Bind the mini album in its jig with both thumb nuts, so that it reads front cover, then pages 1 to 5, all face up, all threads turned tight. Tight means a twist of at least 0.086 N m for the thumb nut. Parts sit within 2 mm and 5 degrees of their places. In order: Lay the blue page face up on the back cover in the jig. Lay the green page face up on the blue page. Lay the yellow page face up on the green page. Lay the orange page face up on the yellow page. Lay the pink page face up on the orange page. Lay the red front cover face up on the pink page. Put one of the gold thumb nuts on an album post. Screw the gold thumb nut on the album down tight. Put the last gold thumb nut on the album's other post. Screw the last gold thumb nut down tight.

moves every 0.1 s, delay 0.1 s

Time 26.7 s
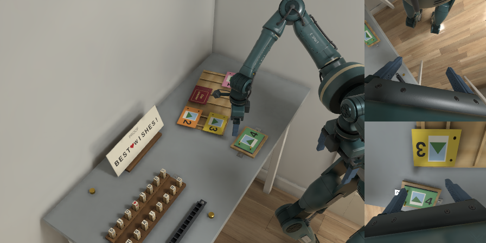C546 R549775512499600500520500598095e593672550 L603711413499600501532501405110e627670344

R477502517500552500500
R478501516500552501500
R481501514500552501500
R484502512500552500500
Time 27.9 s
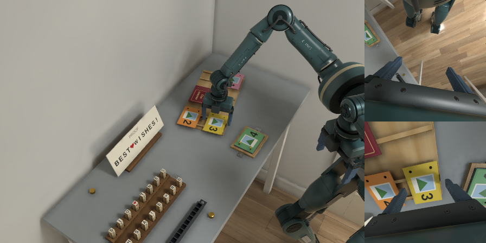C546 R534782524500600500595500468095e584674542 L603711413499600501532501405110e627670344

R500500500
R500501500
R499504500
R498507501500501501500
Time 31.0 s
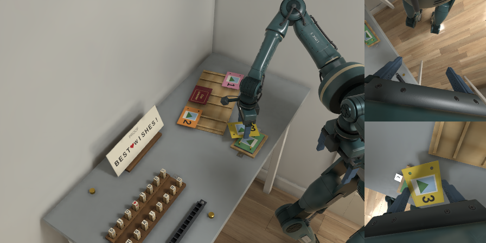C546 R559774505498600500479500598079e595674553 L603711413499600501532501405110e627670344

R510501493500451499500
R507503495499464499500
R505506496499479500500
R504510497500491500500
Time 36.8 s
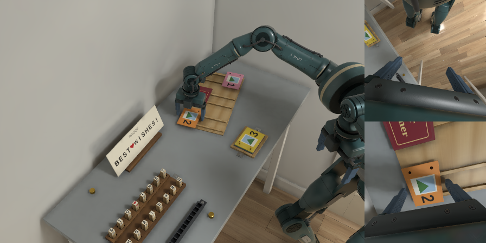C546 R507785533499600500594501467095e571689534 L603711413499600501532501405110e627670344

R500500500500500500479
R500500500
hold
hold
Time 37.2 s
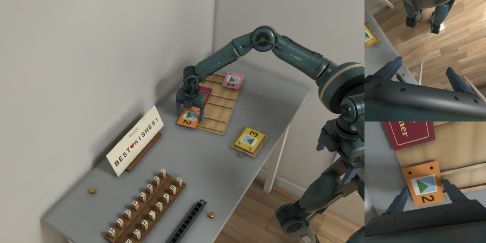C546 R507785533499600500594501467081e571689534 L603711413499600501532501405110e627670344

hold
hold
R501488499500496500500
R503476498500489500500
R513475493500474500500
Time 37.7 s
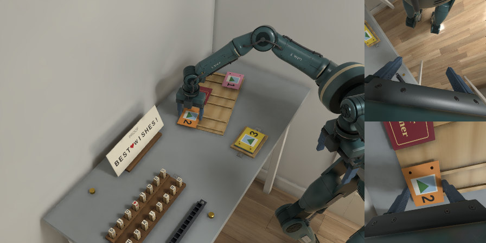C546 R507783533499600500595501469079e571688534 L603711413499600501532501405110e627671344

R525483487500459499500
R534491481500451499500e522484520
R540496478500448499500
R542498476500448500500
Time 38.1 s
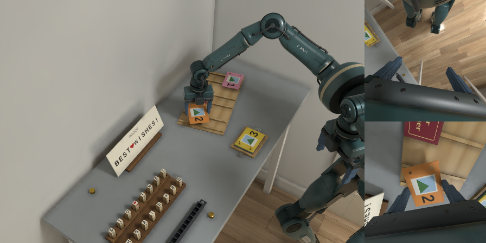C546 R517775528499600500598501522079e579680540 L603711413499600501532501405110e627671344

R543499476500448500500
R543499476500448499500
R543499476500447499500
R543499476500447499500
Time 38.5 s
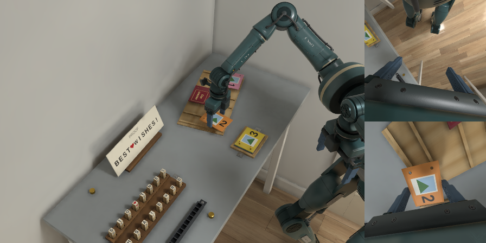C546 R535774518499600500553500585079e588675548 L603711413499600501532501405110e627671344

R543499476500448499500
R542499477500448499500
R539499479499448499500
R532499483499449499500
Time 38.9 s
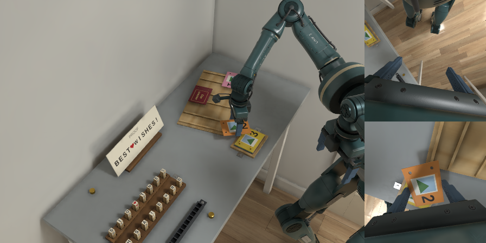C546 R553774507499600500477499597079e594674552 L603711413499600501532501405110e627671344

R523500487500452500500
R515503491500464500500
R510507494500479499500
R506511497500491499500
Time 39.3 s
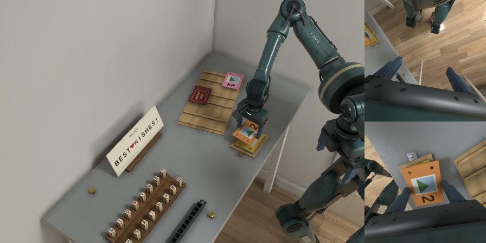C546 R564774501499600500421499562079e595676554 L603711413499600501532501405110e627671344

R503513499499497500500
R501509500
hold
hold
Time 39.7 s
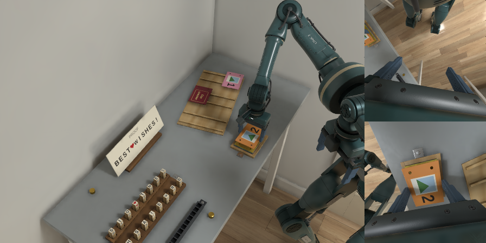C546 R565779501499600499416500555079e593678554 L603711413499600501532501405110e627671344

hold
R499502500
R499505500
R500508500
R500509500
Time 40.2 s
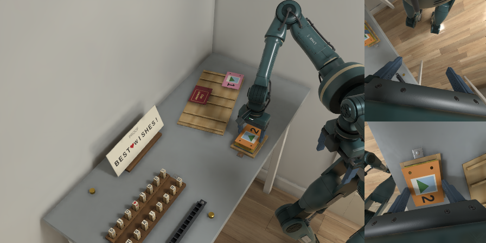C546 R565780501499600499416500555079e592678553 L603711413499600501532501405110e627671344

hold
hold
hold
R500502500
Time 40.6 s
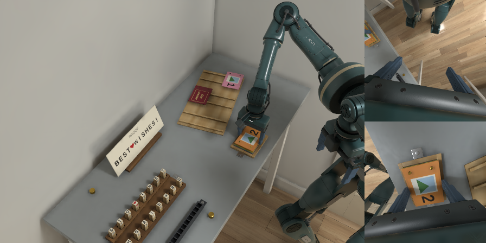C546 R565782501499600499416500555079e591679553 L603711413499600501532501405110e627671344

R500504500
hold
R500501500
hold
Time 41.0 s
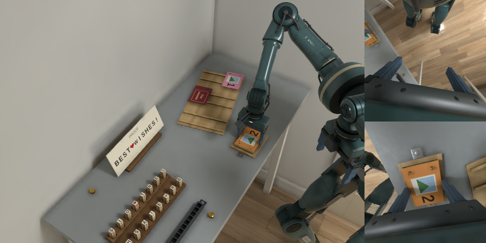C546 R565783501499600499417500555079e590680553 L603711413499600501532501405110e627671344

hold
R500500500501500500516
hold
hold
hold
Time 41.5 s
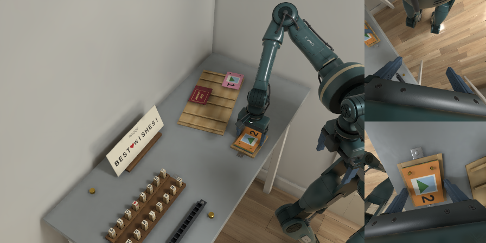C546 R565783501499600500416499555093e590679552 L603711413499600501532501405110e627671344

R500498500
R500486501
R499475506500503500500
R498477522500514500500
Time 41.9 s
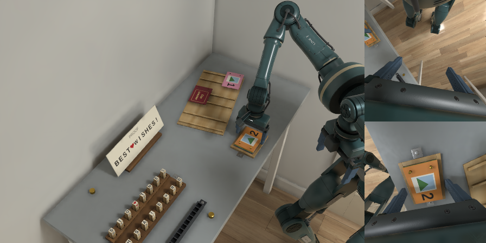C546 R565779501499600500417499555095e591678553 L603711413499600501532501405110e627671344

R496486539500526500500e536497522
R495495550500539500500e536492516
R495500556500548500500e531486507
R495501559500552500500e526484501
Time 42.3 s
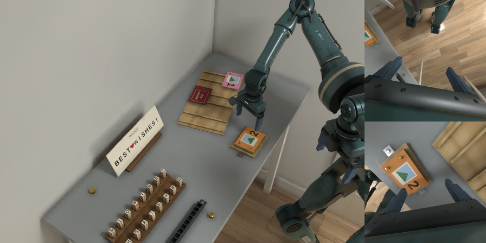C546 R563774518499600499449500586095e606676561 L603711414499600501532501405110e627671343

R495501559500552500500e520486498
R495501559501552499500
R494501559501551499500
R494500558501551500500
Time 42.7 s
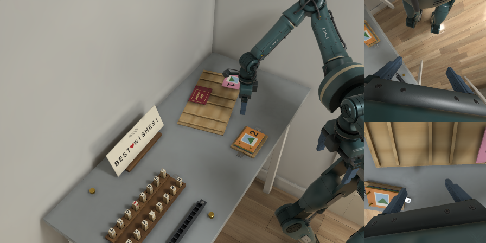C546 R561775543499600499524501597095e615671561 L603711413499600501532501405110e627671344

R495501558501551500500
R495501558501551500500
R495501558501551500500
R495501557501551500500
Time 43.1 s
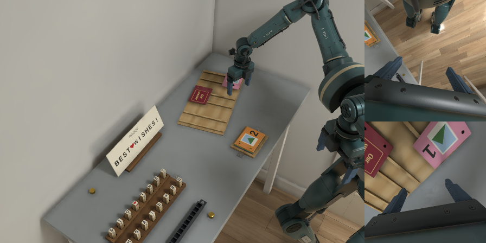C546 R559775568499600499585501553095e616671561 L603711413499600501532501405110e627671344

R495502554500550500500
R496503543500546500500
R498506531501540500500
R499513518501525500500
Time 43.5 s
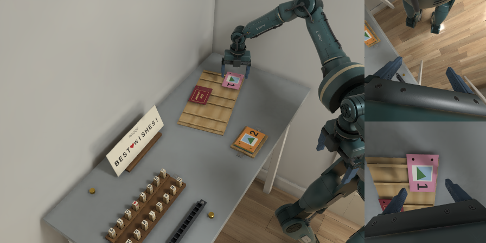C546 R557776589499600499599501484095e612675563 L603711414499600501532501405110e627671344

R499518509501511500500
R499514503
R500505500500500500500
hold
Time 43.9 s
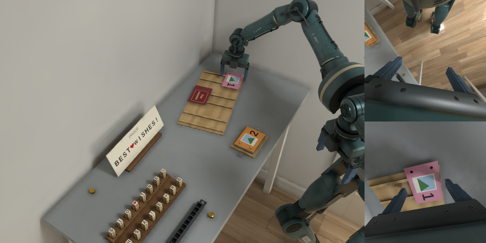C546 R557782593499600500595501468095e609680564 L603711414499600501532501405110e627671344

hold
R499505500500500500500
R499509499500501500500
R500508499
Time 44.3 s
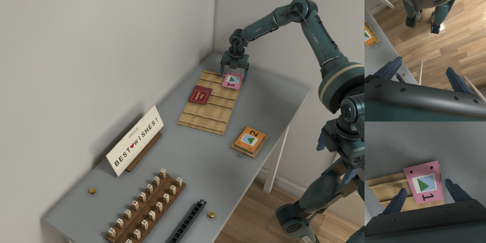C546 R557783592499600500595501467095e609681564 L603711413499600501532501405110e627671344

R500504500
R500502500
hold
hold
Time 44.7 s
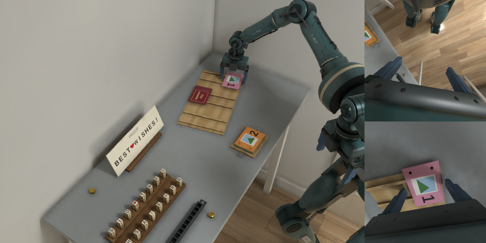C546 R557785592499600500594501467095e608682565 L603711413499600501532501405110e627671344

R500500500500500500479
hold
hold
hold
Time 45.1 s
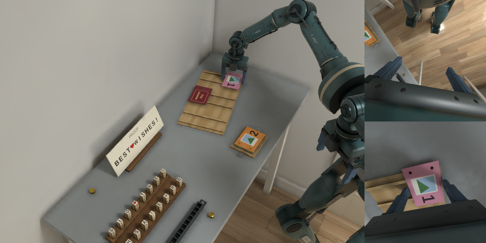C546 R557785592499600500594501467080e608682565 L603711413499600501532501405110e627671344

hold
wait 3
R501485497500495499500
R501472491500488499500
R502474475500473500500
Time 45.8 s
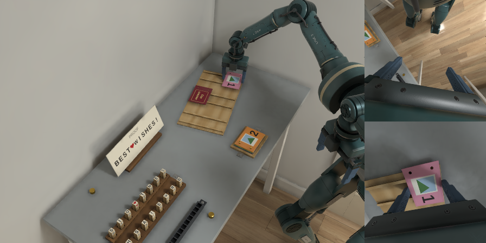C546 R557783592500600500595500470079e609680564 L603711414499600501532501405110e627671344

R504485457499459500500
R505493445499452500500
R506497439500449500500
R506499437500448500500e507491497
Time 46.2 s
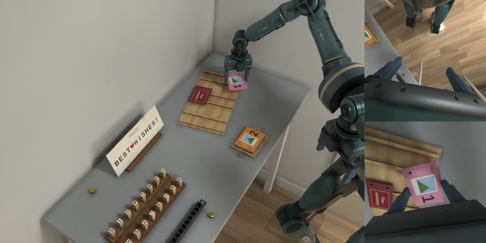C546 R558775576500600500597500523079e614671561 L603711413499600501532501405110e627671344

R505499437499448500500
R505499438499449500500
R506500438499449500500
R506499438499448499500
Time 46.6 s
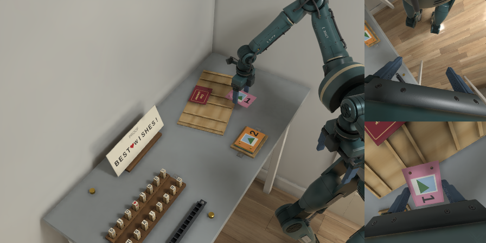C546 R561775549499600500553500585079e615668559 L603711414499600501532501405110e627670344

R506499438499449499500
R506499438499449500500e479511498
R506499439499449500500e473513495
R505500446499449500500e472513493
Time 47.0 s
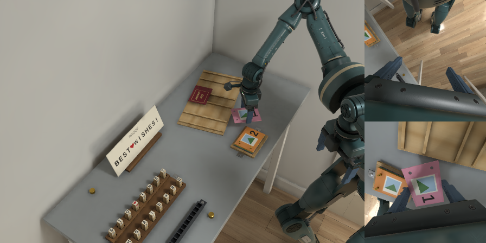C546 R563774522500600500478500598079e608671559 L603711414499600501532501405110e627671344

R504501456499452500500e473510490
R503503470499464500500
R502506482499478500500
R500511491499490500500
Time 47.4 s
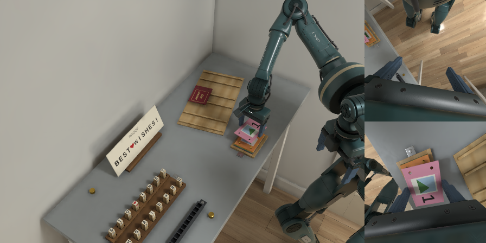C546 R565774503499600500422499562079e597675555 L603711413499600501532501405110e627671344

R500513496
R499509499
hold
R500500501
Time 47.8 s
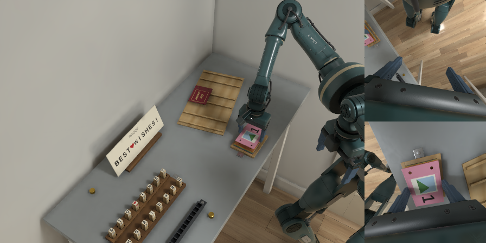C546 R565779500499600499417500555079e593677553 L603711413499600501532501405110e627671344

hold
hold
R500503500
R500506500
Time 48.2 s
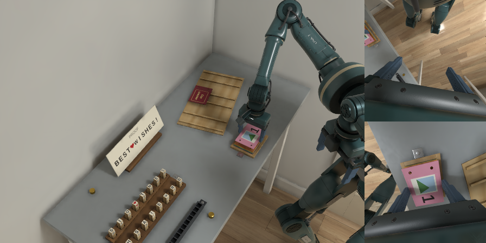C546 R565779500499600499417500555079e593677553 L603711413499600501532501405110e627671344

R500509501
R500509500
R500506500
hold
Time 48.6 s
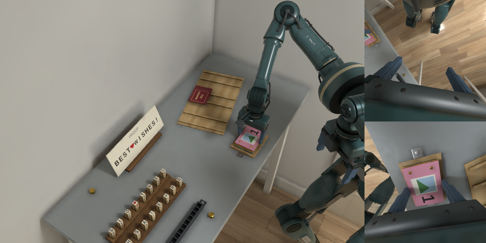C546 R565782501499600500417500555079e591678552 L603711413499600501532501405110e627671344

hold
hold
R500500500500500500516
hold
hold
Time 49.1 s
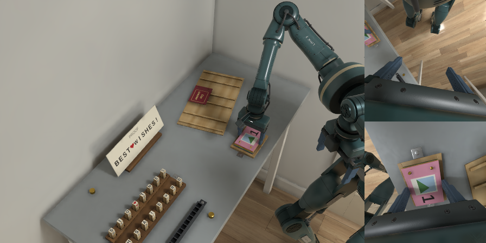C546 R565783501499600500417500555082e590678552 L603711413499600501532501405110e627671344

hold
R499493502
R497479504500502500500
R490475514500512500500
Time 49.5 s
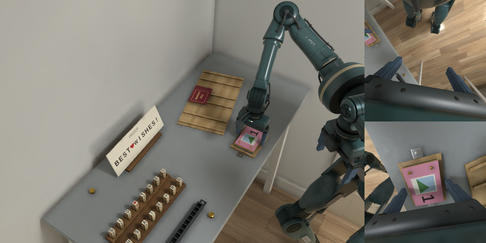C546 R565781501499600500417500555095e591678552 L603711413499600501532501405110e627671344

R480484528500528500500
R472495539500543500500
R468500545500552500500e509500506
R467501547501556500500
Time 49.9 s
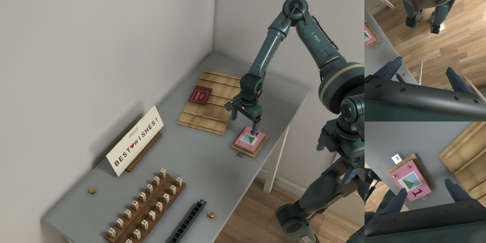C546 R557774512499600499443500582095e600677558 L603711413499600501532501405110e627671344

R467501548501556500500
R467502548501556500500
R467502547500557500500
R467502547500557500500
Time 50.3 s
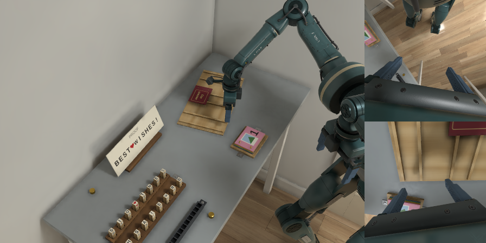C546 R543775532499600500523501597095e600678559 L603711413499600501532501405110e627670343

R467502547501556500500
R467501547501556500500
R467501546501556500500
R471502540501555500500
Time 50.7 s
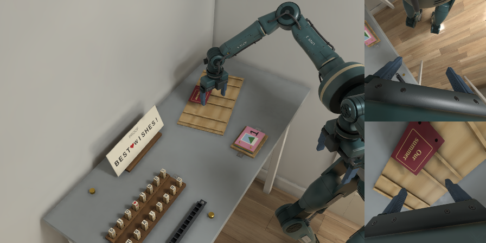C546 R529776552500600499589500547095e594682557 L603711413499600501532501405110e627670343

R478504531501552500500
R485509521501539501500
R491517512501521501500
R497517505500508501500
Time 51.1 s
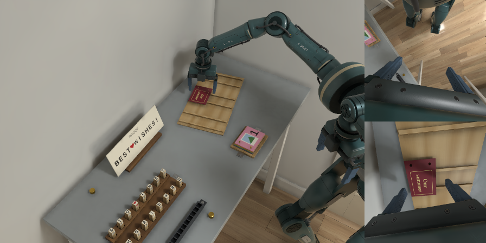C546 R520778566500600499597500475095e585688552 L603711413499600501532501405110e627670343

R499509502
R500502500500500500500
hold
hold
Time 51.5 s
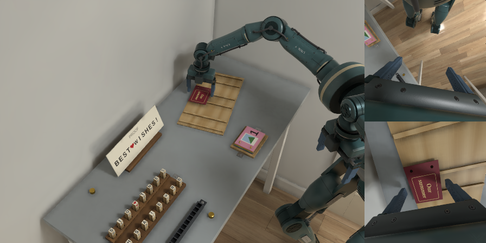C546 R519782568500600499595500468095e583691552 L604711413499600501532501405110e627670343

R500504500500501500500
R501507501501502500500
R501507501
R501504501
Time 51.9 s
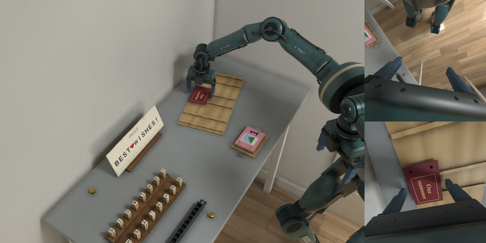C546 R519784568500600500594500467095e583692552 L603711413499600501532501405110e627670343

R500502500
hold
hold
R500499500500500501479
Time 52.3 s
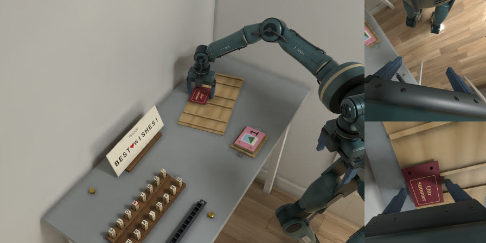C546 R519785568500600500594500467095e582692551 L603711413499600501532501405110e627670343

hold
hold
hold
hold
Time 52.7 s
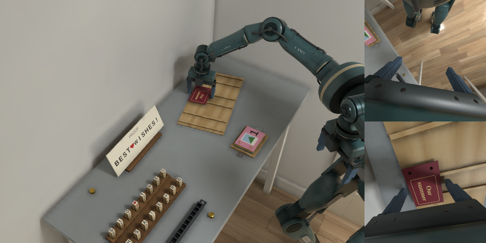C546 R519785568499600500594501467095e583692552 L603711413499600501532501405110e627670343

hold
hold
hold
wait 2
R501487499500496500500
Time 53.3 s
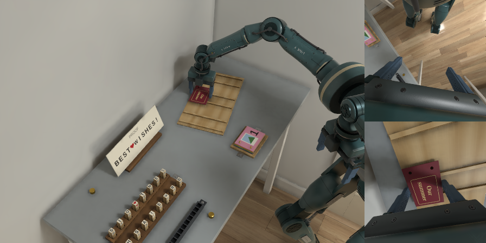C546 R519785568499600500594501467079e583692552 L603711413499600501532501405110e627670343

R503474495500489499500
R512474482500474499500
R521484469500459500500
R528493460500451500500
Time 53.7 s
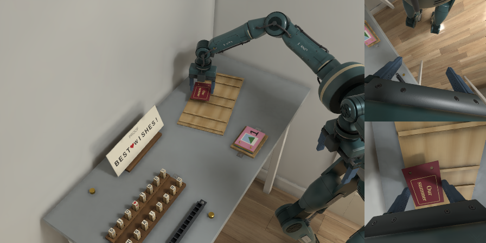C546 R521777564500600500599500486079e587686553 L603711413499600501532501405110e627670343

R532497456500448499500
R533499453500447499500
R533499452499448499500
R533499452499448499500
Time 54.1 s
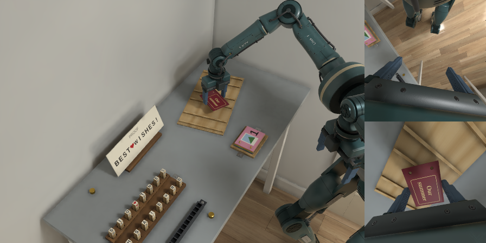C546 R534775546499600501582500558079e596678556 L603711413499600501532501405110e627670344

R532499453500448499500
R532499453500447500500
R533499453499447500500
R533499453499448499500
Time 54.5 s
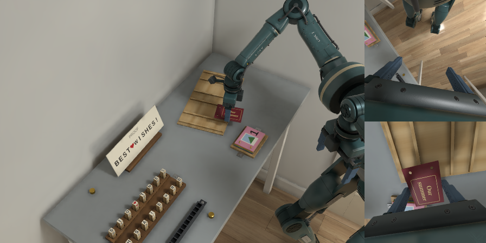C546 R548774526499600501516499599079e600675557 L603711413499600501532501405110e627670344

R531499455499448499500
R526499462500449499500
R520500471499452500500
R514503480499465500500
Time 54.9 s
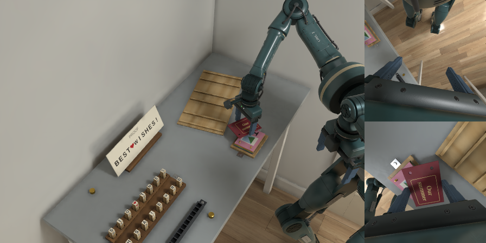C546 R561774507499600500442499582079e598675555 L603711413499600501532501405110e627670344

R509507488499479500500
R504511494500491499500
R501512497
R500508499500500500500e495500495
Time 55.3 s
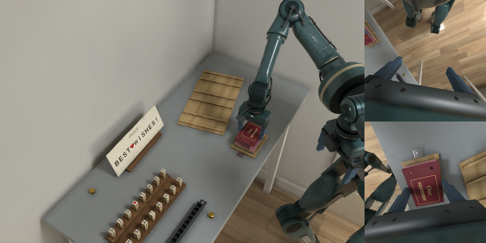C546 R565777501499600499417500555079e594676554 L603711413499600501532501405110e627670344

Re499498498
hold
hold
R500504500
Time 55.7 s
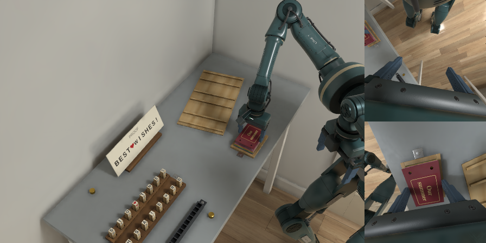C546 R565779500499600499416500555079e593676552 L604711413499600501532501405110e627670344

R500506500
R500507501
R500507500
R500505500
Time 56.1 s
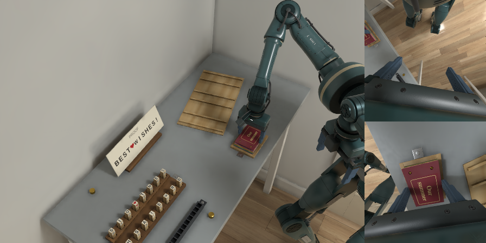C546 R565781500499600500416500555079e591677552 L603711413499600501532501405110e627671344

hold
hold
R500500500500500500516
hold
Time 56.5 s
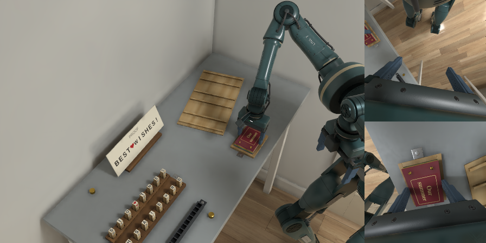C546 R565782500499600499417499555079e590678552 L603711413499600501532501405110e627671344

hold
hold
R500497500
R500485500
